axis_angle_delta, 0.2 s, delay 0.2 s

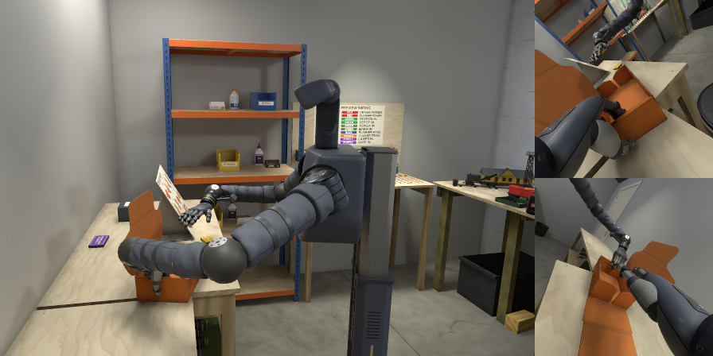R 500 -195 97, 6 51 -86, 21 84 51, 30, tips 66 96 79, 24 139 102, 4 142 112, -17 140 102, -40 122 86. L 531 156 52, -1 -21 -98, 2 98 -21, 30, tips 15 -24 125, 24 -69 126, 6 -69 126, -10 -39 68, -22 -40 58. Base. Camera 145 1227 607, 7 -98 -20, -100 -7 1

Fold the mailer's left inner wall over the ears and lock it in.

right position: 0.1 0.0 -0.1; rotation: 0.28 0.96 -0.01 0.1; gripper: 6.8; thumb: -4.7 -10.4 4.6; index: -1.0 -3.4 2.2; middle: 0.3 -9.9 -3.6; ring: 0.8 -10.1 -3.3; little: 1.8 -8.3 -2.4
left position: -0.1 -0.1 -0.5; rotation: 0.39 0.86 -0.33 0.7; gripper: 3.0; thumb: 0.0 0.0 0.0; index: -0.1 0.0 0.0; middle: 0.0 0.0 0.0; ring: 0.0 -0.1 0.4; little: 0.1 0.1 0.2
